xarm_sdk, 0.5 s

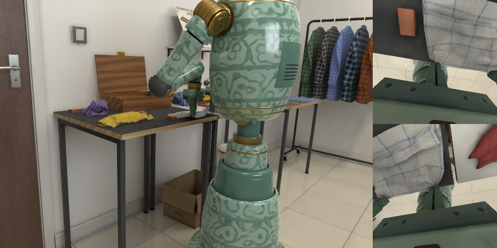R 293 -128 836, 4 11 -99, -4 -99 -11, 2. L 290 31 835, 4 -4 -100, -4 -100 4, 2. Base. Camera -597 1108 1094, 64 -74 -22, -75 -66 4
right.set_servo_cartesian([292.9, -128.1, 835.9, -173.7, -2.1, -2.7])
right.set_gripper_position(14)
left.set_servo_cartesian([290.4, 31.4, 834.7, 177.9, -2.5, -2.0])
left.set_gripper_position(16)
base.move(0.0, 0.0, 0.0)

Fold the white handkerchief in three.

right.set_servo_cartesian([281.1, -128.7, 836.3, -173.8, -1.8, -1.8])
right.set_gripper_position(25)
left.set_servo_cartesian([276.6, 31.5, 834.9, 177.8, -1.7, -1.5])
left.set_gripper_position(24)
base.move(0.0, -0.1, 0.0)
